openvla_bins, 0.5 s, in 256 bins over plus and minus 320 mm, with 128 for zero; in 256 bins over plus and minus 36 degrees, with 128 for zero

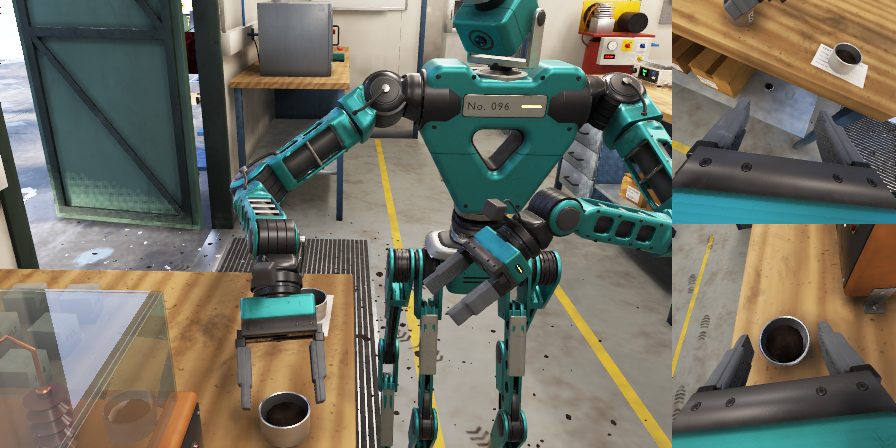R -65 213 674, 10 91 -40, -99 5 -14, 80. L 166 112 827, -78 63 6, -25 -39 89, 80. Camera 509, 1 -92 -40

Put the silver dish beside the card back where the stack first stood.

125 98 141 128 128 128 216 128 128 128 128 128 128 216
